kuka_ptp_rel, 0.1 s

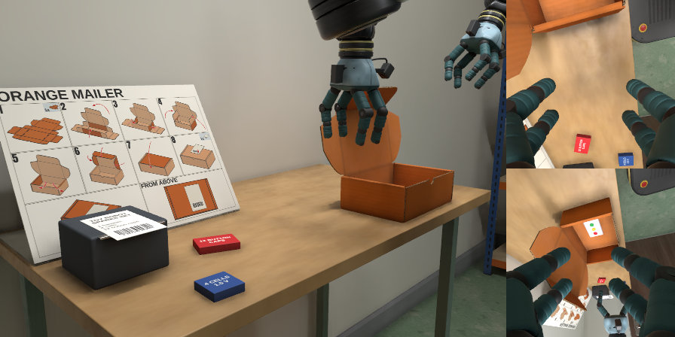R joints -3 68 11 125 95 -85 -129, 395 -266 1052, 16 48 -87, -95 31 0, 39, tips 19 -27 131, 19 28 131, -19 27 131, -19 -28 131. L joints 61 41 -71 110 68 -95 50, 437 129 957, 3 -1 -100, -97 25 -4, 68, tips 18 42 131, 19 -42 131, -19 -43 131, -19 43 131. Torso joints 766. Base. Camera -29 841 1057, 70 -69 -19, -70 -71 -1

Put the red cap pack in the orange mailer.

R: GRIP(38.9)
L: PTP_REL {A1 -0.59, A2 3.20, A3 0.61, A4 -0.81, A5 0.74, A6 1.46, A7 -4.61}
L: GRIP(68.4)
